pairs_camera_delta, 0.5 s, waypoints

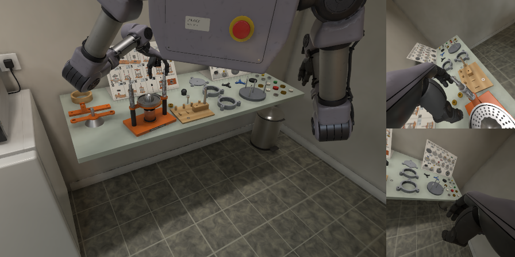R 462 -203 1009, -9 80 59, 17 -57 80, 31, tips 15 24 124, 22 69 125, 5 70 126, -11 40 66, -27 38 59. L -166 -257 1137, -4 82 57, -77 34 -54, 64, tips 15 -7 124, 24 -87 126, 5 -87 126, -11 -40 66, -27 -38 59. Base. Camera 1479, 6 -81 -58

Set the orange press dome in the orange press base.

R: position x=+0 y=+0 z=+0 rotation rx=+0.0 ry=+0.0 rz=+0.0 grip=+1 thumb thumb_x=+0 thumb_y=+0 thumb_z=+0 index index_x=+0 index_y=-1 index_z=+0 middle middle_x=+0 middle_y=+0 middle_z=+0 ring ring_x=+0 ring_y=+0 ring_z=+0 little little_x=+0 little_y=+0 little_z=+0 | L: position x=-118 y=+34 z=+12 rotation rx=-0.1 ry=-25.9 rz=-17.4 grip=+16 thumb thumb_x=+0 thumb_y=+7 thumb_z=+0 index index_x=+1 index_y=-8 index_z=+0 middle middle_x=+0 middle_y=-8 middle_z=+0 ring ring_x=+0 ring_y=+0 ring_z=+0 little little_x=+0 little_y=+0 little_z=+0 | base forward=+0 left=+0 turn_left=+0.0
